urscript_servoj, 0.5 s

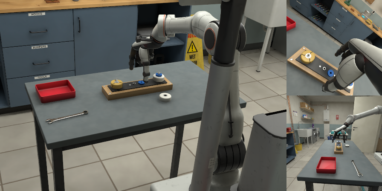R joints 3 10 99 4 41 -26, 690 27 94, -1 7 -100, 100 9 0, 81, tips 22 -3 177, 21 137 179, 9 62 105, -14 57 94, -30 56 84. Torso joints 376. Camera -654 622 791, 79 -37 -49, -39 -92 6
servoj([0.0498, 0.1710, 1.7278, 0.0620, 0.7205, -0.4620])
rq_move(103)
set_thumb([0.022, -0.003, 0.177])
set_index([0.021, 0.137, 0.179])
set_middle([0.009, 0.062, 0.105])
set_ring([-0.014, 0.057, 0.094])
set_little([-0.030, 0.056, 0.084])
set_torso([0.376])

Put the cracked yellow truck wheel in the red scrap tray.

servoj([-0.0705, 0.1086, 1.7949, -0.3076, 0.6632, 0.3583])
rq_move(163)
set_thumb([0.022, 0.019, 0.177])
set_index([0.022, 0.115, 0.178])
